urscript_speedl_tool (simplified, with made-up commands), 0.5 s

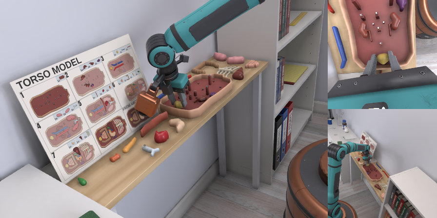R -12 502 986, 17 95 26, 84 0 -54, 33. Camera 1292, -6 47 88, 99 13 0

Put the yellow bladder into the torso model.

speedl(in_tool([-0.004, 0.000, 0.010, 0.00, 0.00, 0.00]), a=5)
rq_move(182)
